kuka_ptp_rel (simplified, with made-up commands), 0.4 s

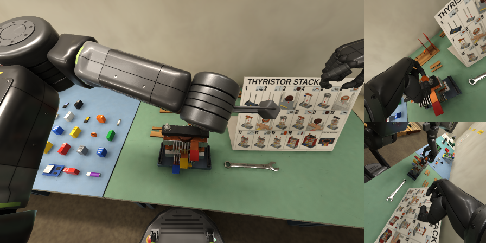R joints 139 70 -123 81 -41 95 104, 407 -404 317, 0 0 -100, 0 100 0, 17, tips 17 25 107, 17 69 108, 6 44 75, -10 40 66, -21 39 59. L joints 107 8 -89 121 68 -98 108, 354 -64 223, 0 -1 -100, -100 7 0, 4, tips 18 -33 106, 18 -60 108, 7 -45 63, -10 -43 56, -22 -42 51. Torso joints 261. Base. Head 0 48. Camera 103 -3 564, 62 0 -79, 0 -100 0

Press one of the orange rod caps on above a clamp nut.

R: GRIP(17.1)
L: PTP_REL {A1 -0.79, A2 -0.08, A3 -0.89, A4 0.24, A5 -1.12, A6 0.29, A7 0.47}
L: GRIP(0.0)
